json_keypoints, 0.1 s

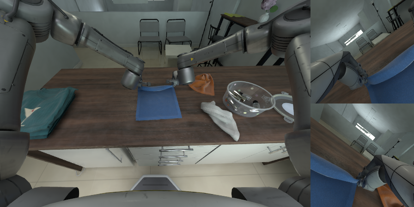R 724 -134 911, 25 0 -97, 97 1 25, 0, tips 17 42 135, 27 55 136, 5 50 134, -11 51 131. L 706 106 921, 31 1 -95, -95 -3 -31, 0, tips 17 -40 134, 25 -51 135, 6 -52 136, -11 -51 132. Base. Head 0 49. Camera 135 0 1378, 66 0 -75, 0 -100 0
{"right": {"points": [694.7, -133.8, 1026.9, 714.6, -133.7, 908.2, 734.0, -133.4, 913.1], "thumb": [17.1, 42.2, 134.8], "index": [26.6, 55.1, 136.0], "middle": [5.5, 50.2, 134.5], "ring": [-11.4, 51.3, 131.0]}, "left": {"points": [668.5, 105.2, 1035.4, 696.2, 106.1, 918.2, 715.2, 106.7, 924.4], "thumb": [16.9, -40.4, 133.9], "index": [25.1, -51.4, 134.8], "middle": [6.4, -52.2, 136.0], "ring": [-11.3, -51.0, 131.6]}, "base": [0.0, 0.0, 0.000], "head": [0.001, 0.849]}

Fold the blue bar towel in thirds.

{"right": {"points": [675.7, -134.1, 1030.8, 700.6, -134.0, 913.0, 719.8, -133.7, 918.7], "thumb": [23.1, 85.1, 110.8], "index": [17.8, 28.9, 122.9], "middle": [5.4, 40.0, 128.4]}, "left": {"points": [658.0, 104.8, 1034.0, 687.7, 105.8, 917.3, 706.6, 106.4, 923.8], "thumb": [21.9, -79.4, 112.9], "index": [17.9, -29.3, 122.9], "middle": [5.1, -38.4, 128.0], "ring": [-11.3, -51.7, 131.5]}, "base": [0.1, 0.0, 0.000], "head": [0.002, 0.849]}
